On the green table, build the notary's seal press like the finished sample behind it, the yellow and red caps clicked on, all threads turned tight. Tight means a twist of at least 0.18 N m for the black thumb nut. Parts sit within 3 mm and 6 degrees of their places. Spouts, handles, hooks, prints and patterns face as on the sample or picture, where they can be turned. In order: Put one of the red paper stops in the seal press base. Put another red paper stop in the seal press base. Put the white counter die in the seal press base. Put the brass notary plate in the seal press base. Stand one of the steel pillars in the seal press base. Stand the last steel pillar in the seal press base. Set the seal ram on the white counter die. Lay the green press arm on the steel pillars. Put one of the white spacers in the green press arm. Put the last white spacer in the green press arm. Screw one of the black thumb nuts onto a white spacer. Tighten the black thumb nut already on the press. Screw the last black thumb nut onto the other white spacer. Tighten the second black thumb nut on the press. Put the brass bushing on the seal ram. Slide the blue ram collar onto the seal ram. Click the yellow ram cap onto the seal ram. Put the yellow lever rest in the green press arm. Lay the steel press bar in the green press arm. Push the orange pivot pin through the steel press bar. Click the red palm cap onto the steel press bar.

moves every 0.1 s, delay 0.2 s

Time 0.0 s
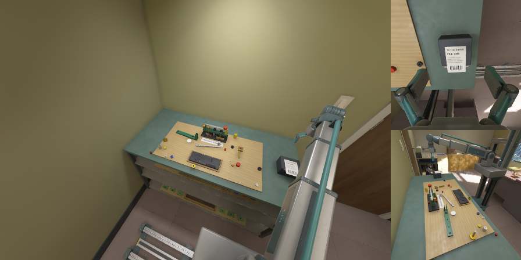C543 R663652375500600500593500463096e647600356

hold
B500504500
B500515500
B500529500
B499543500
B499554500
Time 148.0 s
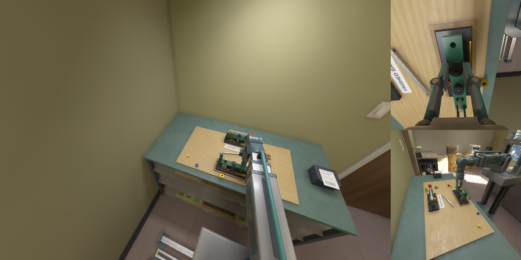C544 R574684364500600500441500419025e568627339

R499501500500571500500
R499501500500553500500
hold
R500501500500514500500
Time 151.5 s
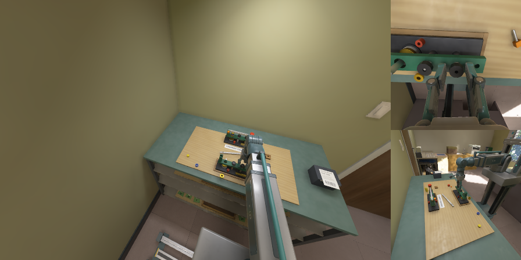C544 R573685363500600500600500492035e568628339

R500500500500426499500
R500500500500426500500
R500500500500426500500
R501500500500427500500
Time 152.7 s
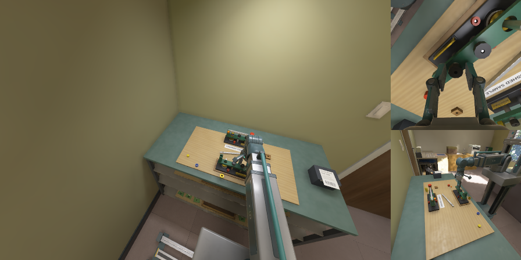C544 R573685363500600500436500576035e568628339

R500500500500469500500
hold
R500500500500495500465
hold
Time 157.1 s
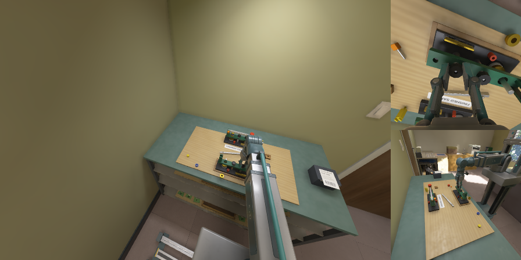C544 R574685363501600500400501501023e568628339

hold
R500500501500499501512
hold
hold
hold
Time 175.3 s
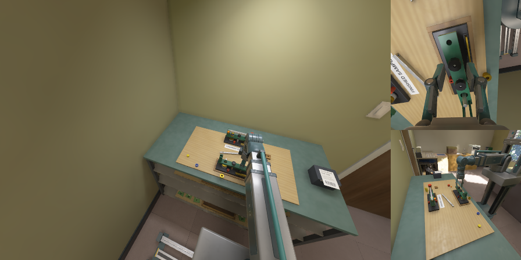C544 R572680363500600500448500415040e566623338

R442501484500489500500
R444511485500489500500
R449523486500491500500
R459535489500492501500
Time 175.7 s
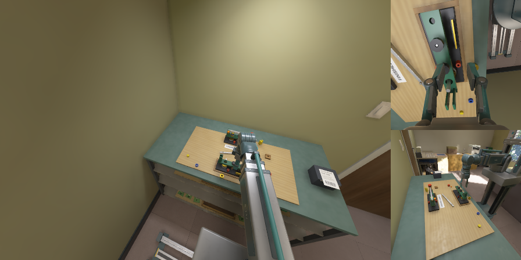C544 R557678359500600500456500410040e552622333

R467541491500494501500
R478537494
R486529496
R493518498500499500500
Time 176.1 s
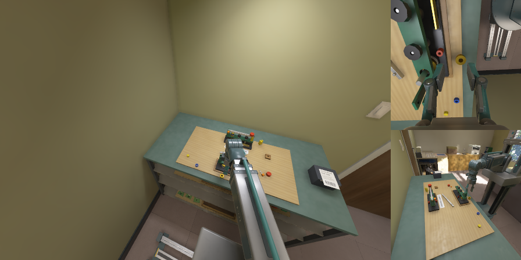C544 R544688355500600500464500407040e544631330

hold
hold
hold
hold
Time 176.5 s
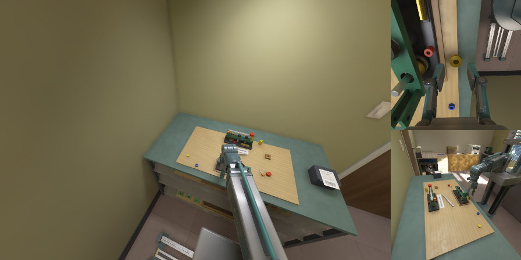C544 R541694355500600500465500406040e542635330

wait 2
R500504500
R500509500
R500515500
R500519500
R500518500
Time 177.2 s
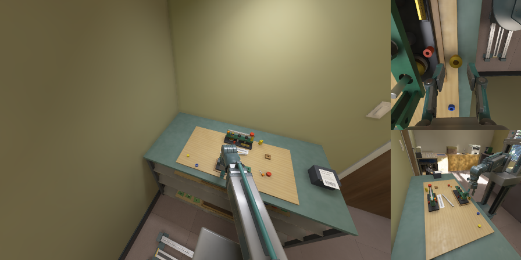C544 R541695355500600500465500406040e542636330

R500515500
R500510500
hold
hold
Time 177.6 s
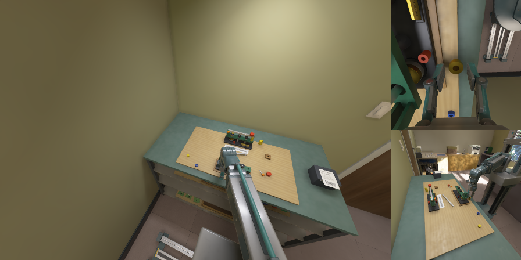C544 R541701355500600500465500406040e542640330

R500500500500500500460
R500500500
hold
hold
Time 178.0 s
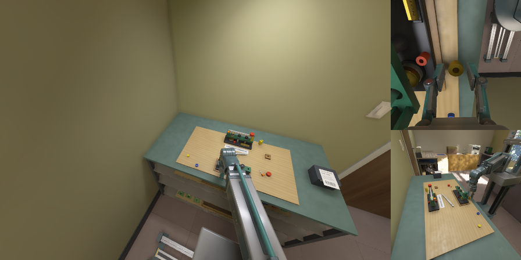C544 R541701355500600500465500406039e542641330

hold
hold
hold
hold
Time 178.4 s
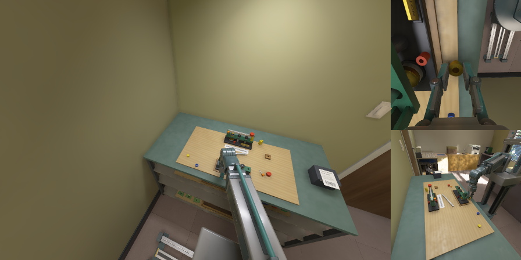C544 R541701355500600500465500406025e542641330

R500493500
R501485501
R502469505
R504455511
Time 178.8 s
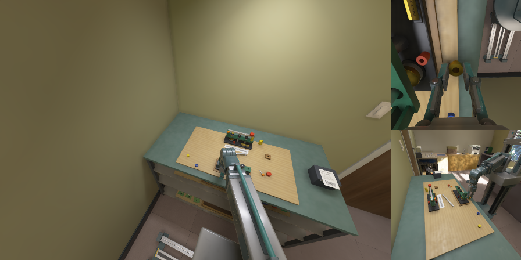C544 R541700355500600500465500406025e542640330

R507443517
R509437523
R511439528
R512446532
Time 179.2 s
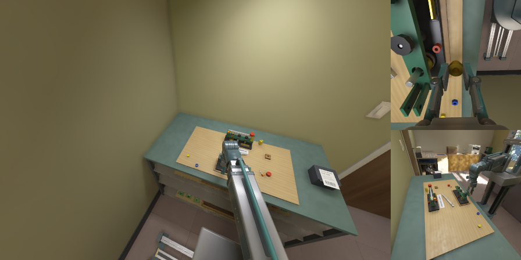C544 R543684359500600500465500406025e544627334

R513464533500501500500
R512483532
R510500525
R506510517
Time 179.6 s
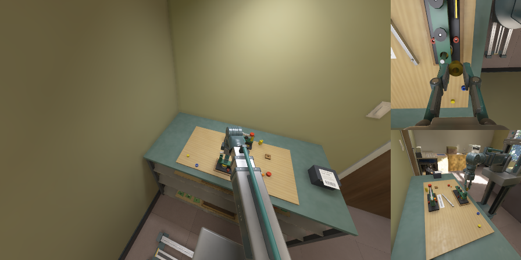C544 R547671369500600500465500406025e547617344

R503511509
hold
R501503502
hold
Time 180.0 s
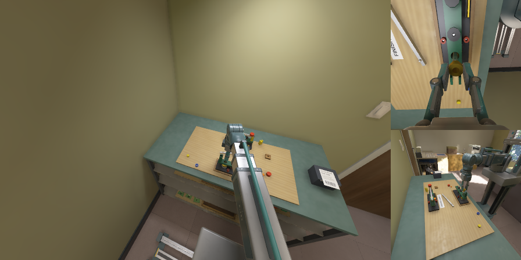C544 R548674373500600500464500407025e548619348

hold
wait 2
R500503500
R500506500
R500508500
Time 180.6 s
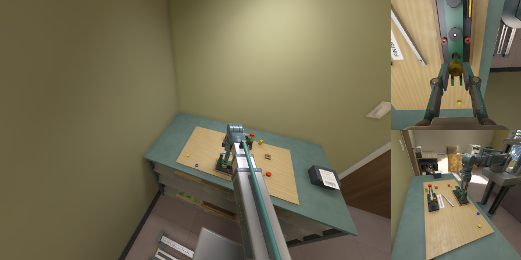C544 R548674373500600500464500407025e548619348

R500510500
R500514500
R500518500
R500519500
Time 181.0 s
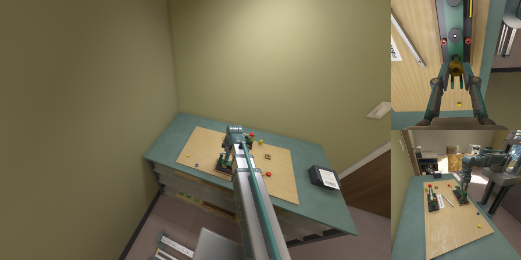C544 R548677373500600500464500407025e548621348

R500519500
R500515500
R500513500
R500511500
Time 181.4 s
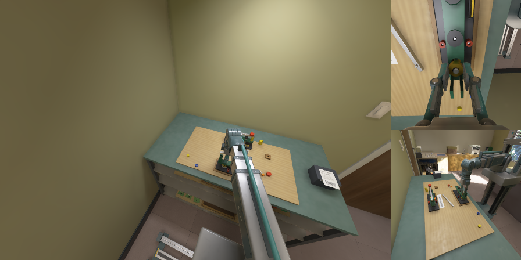C544 R548683373500600500464500407025e548626348

R500511500
R500510500
R500510500
R500508500
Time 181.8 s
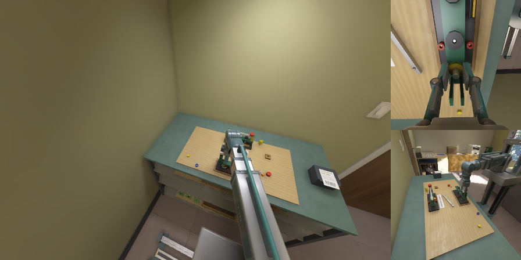C544 R548686373500600500464500407025e548629348

R500506500
hold
hold
R500503500
R500501500500500500511
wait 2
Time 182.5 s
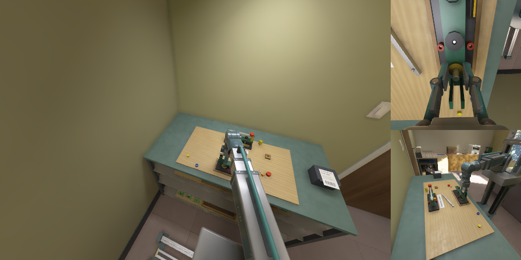C544 R548687373500600500464500407025e548629348

R500500500
hold
hold
R500499500
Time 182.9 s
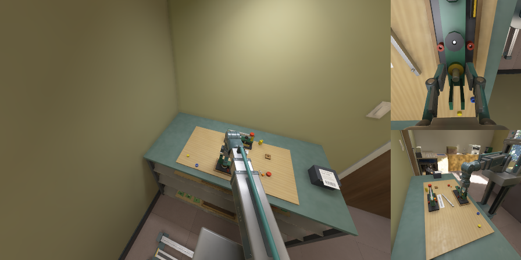C544 R548687373500600500464500407036e548629348

R500494500
R500486500
R500471500
R499458500500500500504
R494455500
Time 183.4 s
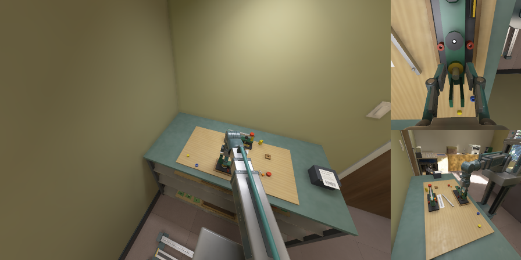C544 R548685373500600500464500407036e548626348

R487459501
R472472502
R457484503
R445499503
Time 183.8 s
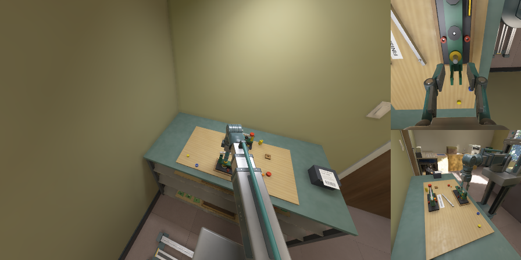C544 R546672373500600500464500407040e545616348

R440512504
R440527504
R442538504
R444545503
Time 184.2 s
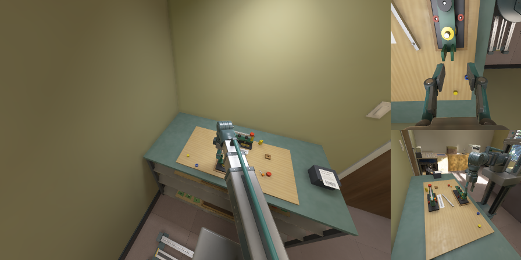C544 R530671374501600500464500407040e531617350

R445547503
R447546503
R451543503
R462534502
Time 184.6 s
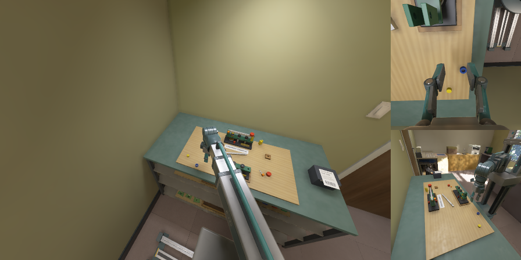C544 R513684375501600500464500407040e516629351

R473525501
R484514501
R492507500
hold
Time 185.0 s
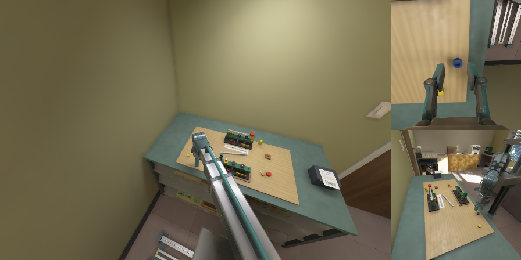C544 R501695376501600500464500407040e508637352

R499501500
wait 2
R500504500
R500509500
R500516500
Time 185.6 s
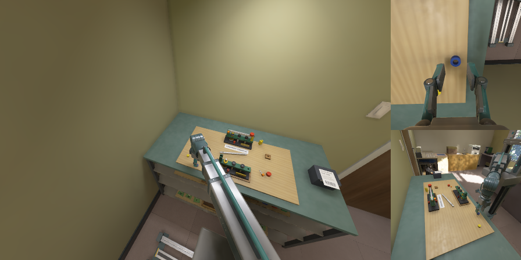C544 R499696376500600500464500407040e507637352

R500520500
R500519500
R500515500
hold
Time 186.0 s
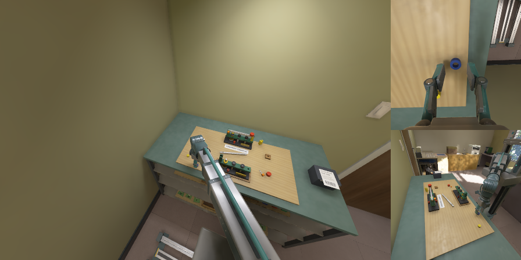C544 R499701376500600500464500407040e507642352

R500505500
hold
R500500500500500500460
R500500500
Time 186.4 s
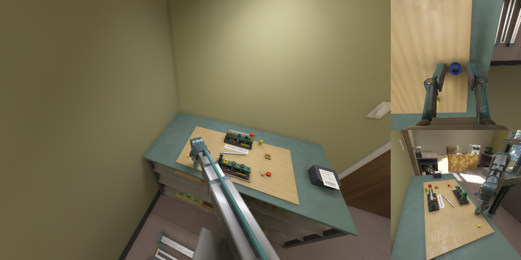C544 R499704376500600500464500407040e507644352

hold
hold
hold
hold
